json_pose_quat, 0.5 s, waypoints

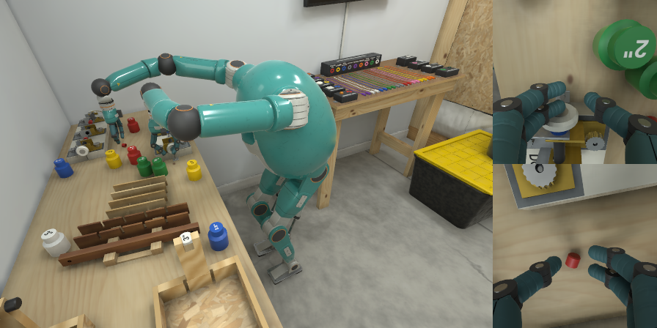R 651 -310 909, 6 -4 -100, -15 -99 3, 29, tips 0 -23 146, 12 23 146, -12 22 147. L 459 -52 925, 0 0 -100, 100 -3 0, 20, tips 0 19 146, 12 -18 147, -12 -18 147. Base. Camera 467 878 1443, -27 -77 -57, -92 38 -7
{"right": {"position": [0.651, -0.310, 0.909], "rotation": [0.016, 0.997, -0.072, 0.030], "gripper": 0.029, "thumb": [0.000, -0.023, 0.146], "index": [0.012, 0.023, 0.146], "middle": [-0.012, 0.022, 0.147]}, "left": {"position": [0.459, -0.052, 0.925], "rotation": [0.002, 0.719, 0.695, 0.001], "gripper": 0.020, "thumb": [0.000, 0.019, 0.146], "index": [0.012, -0.018, 0.147], "middle": [-0.012, -0.018, 0.147]}, "base": [0.000, 0.000, 0.000]}

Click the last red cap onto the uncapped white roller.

{"right": {"position": [0.652, -0.310, 0.876], "rotation": [0.016, 0.997, -0.073, 0.031], "thumb": [0.000, -0.024, 0.145]}, "left": {"position": [0.459, -0.053, 0.925], "rotation": [0.004, 0.718, 0.696, -0.001]}}
